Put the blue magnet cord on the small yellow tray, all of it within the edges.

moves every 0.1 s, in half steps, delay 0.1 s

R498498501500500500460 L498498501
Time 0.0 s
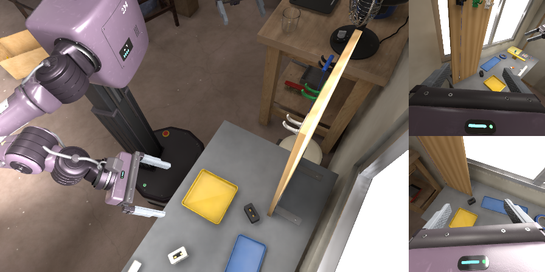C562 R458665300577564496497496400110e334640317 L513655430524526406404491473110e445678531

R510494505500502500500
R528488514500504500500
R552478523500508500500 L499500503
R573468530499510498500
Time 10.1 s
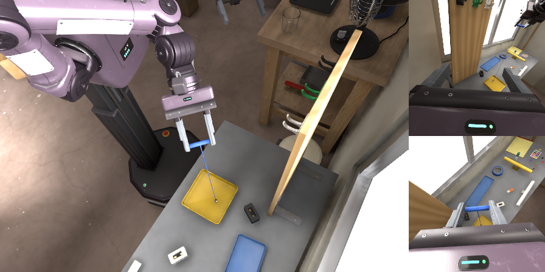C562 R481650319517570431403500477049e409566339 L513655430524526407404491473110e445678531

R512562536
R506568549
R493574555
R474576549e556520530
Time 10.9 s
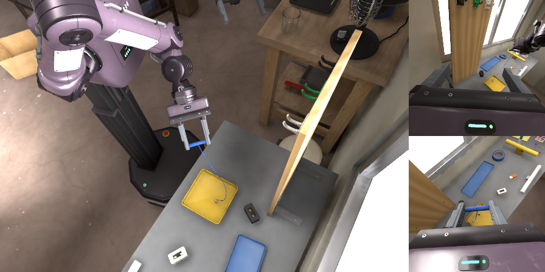C562 R473682335517570431403500477049e433574347 L513655431524526406404491473110e444678531

R456576464501498502500
R471576451500492500500
R489576447502488499500e538568439
R508576449502486499500e530600393
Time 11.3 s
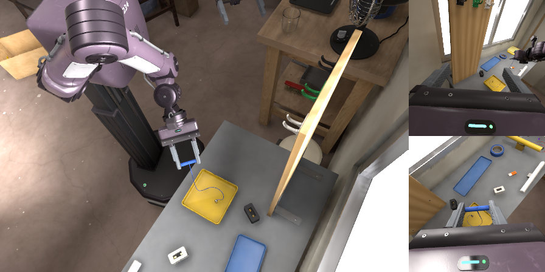C562 R466699326519570432404500473049e443583344 L513655431524526406404491473110e445678531

R525576449500484500500e516612389
R540576461497484499500e513602424
R551574481497484499500e516584461
R555572507499484498500
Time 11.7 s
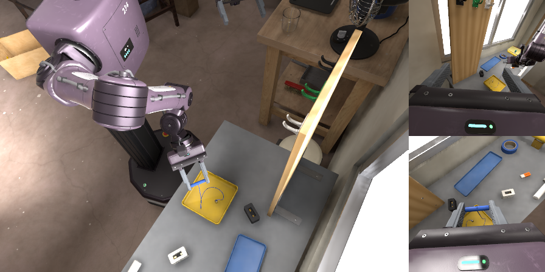C562 R474719317527570435408500461049e449609322 L513655430524526407404491473110e444678531

R553572526499484498500
R539574542500484500500
R524574553500484500500
R504574556499484498500
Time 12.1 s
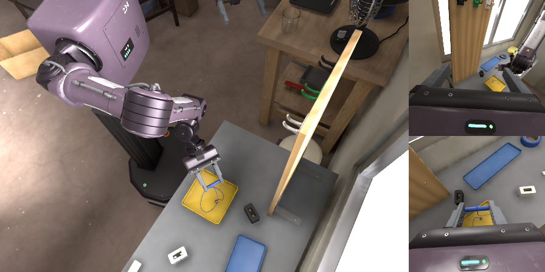C562 R483733324534570437412500452049e456620327 L513655431524526407404491473110e444678531

R484576552501484497500
R461576534502484499500e506582511
R446574514500484500500e488588483
R449576494500484500500e470584461
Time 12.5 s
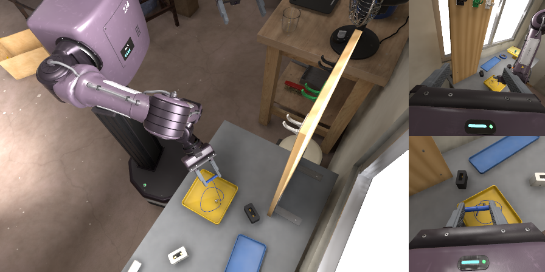C562 R478750333542570442419500442049e461638334 L513655431524526406404491473110e444678531

R464578480500484500500e456570445
R484574478502486499500e452550446
R501566483502488499500e456532449
R504558492500492500500e470530472
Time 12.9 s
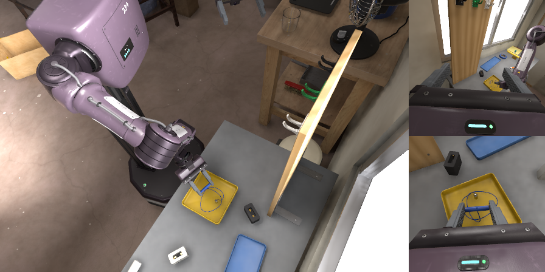C562 R472768329548570446425500433049e453654324 L513655430524526407404491473110e444678531

R501550497e486528496
R501538502e496522506
R499526503e498516507
R498514501e499508504
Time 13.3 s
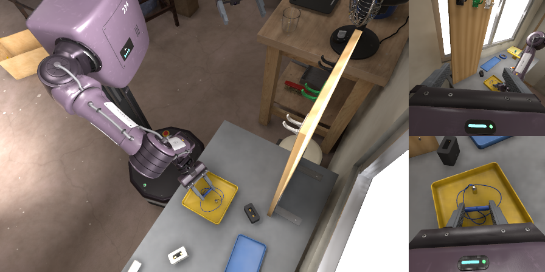C562 R473778329549569447427500432049e447662321 L513655430524526406404491473110e444678531

Re501502502
hold
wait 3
R500498500
hold
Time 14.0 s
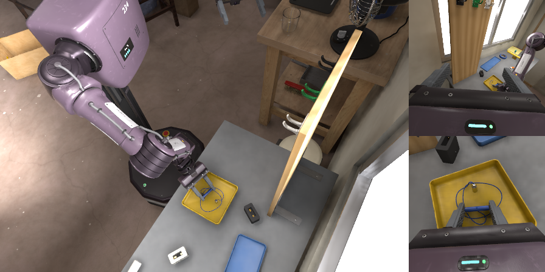C562 R473779329549570448427500431049e447662321 L513655430524526406404491473110e444678531

R498500501
R498500501
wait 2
R497500499502500499517
hold
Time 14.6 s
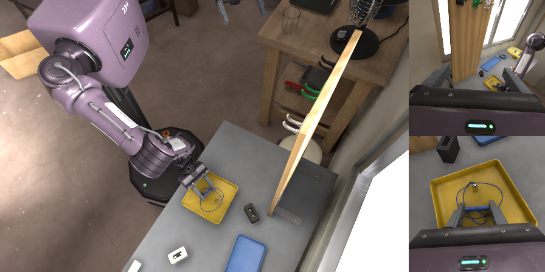C562 R473779329549570448427500432049e447662322 L513655430524526406404491473110e444678531

hold
hold
hold
hold
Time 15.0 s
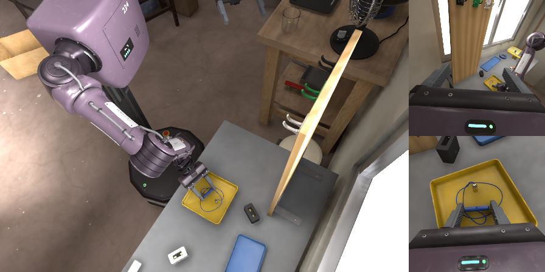C562 R473779329549570448427500432066e447662322 L513655430524526406404491473110e444678531

R498486501
R496464501e482484470
R491440505e466476450
R485416511
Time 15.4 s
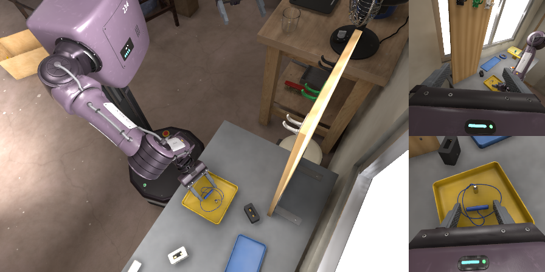C562 R473774330549570448427500432066e443659315 L513655431524526406404491473110e444678531

R482412516
R481426519
R480440522
R482444521
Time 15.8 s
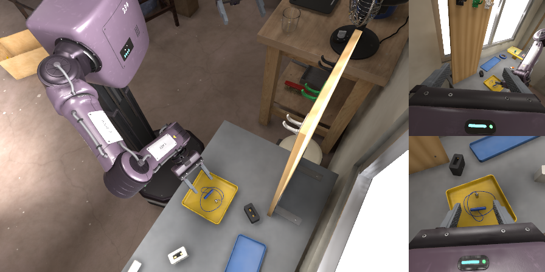C562 R469758333549570448427500431066e433658306 L513655430524526406404491473110e444678531

R481448519e392558473
R480458511e406540483
R489476504497500499500e452518495
R496492501e489504499
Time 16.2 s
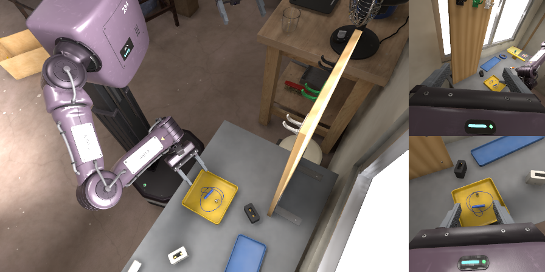C562 R466747337549570448427500432066e411669301 L513655430524526406404491473110e444678531

Re503500501
hold
hold
hold
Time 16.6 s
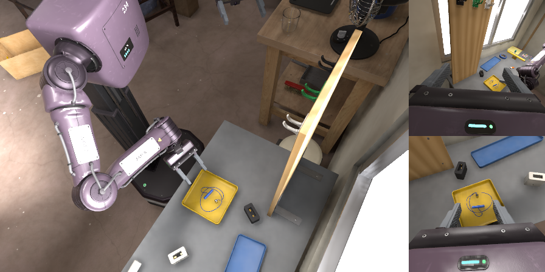C562 R466746337549570448427500431066e410669301 L513655430524526406404491473110e445678531

hold
R496498501
R496498501
R496500501
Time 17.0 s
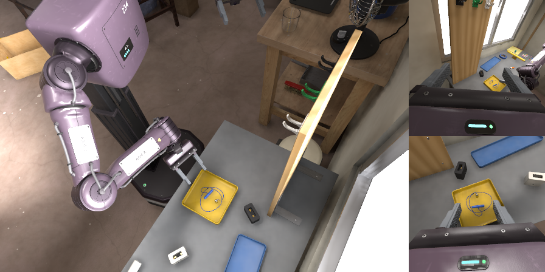C562 R465746337549570448427500431066e409670301 L513655430524526406404491473110e444678531

hold
hold
hold
hold
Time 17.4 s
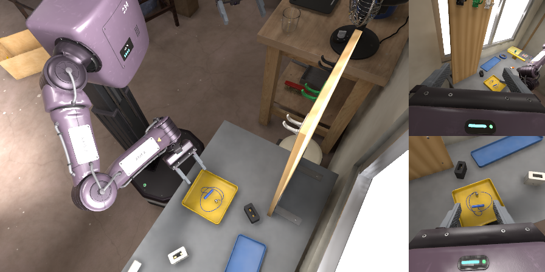C562 R465746337549570448427500431066e409670301 L513655430524526406404491473110e444678531

hold
hold
hold
hold
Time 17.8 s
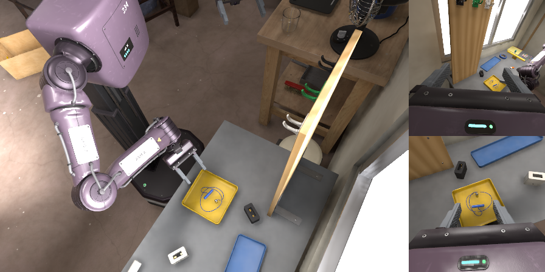C562 R465746337549570448427500431066e409670301 L513655430524526406404491473110e444678531

hold
hold
hold
hold
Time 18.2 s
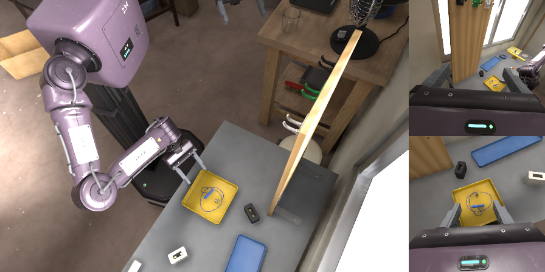C562 R465746337549570448427500431066e409670301 L513655430524526406404491473110e444678531

done
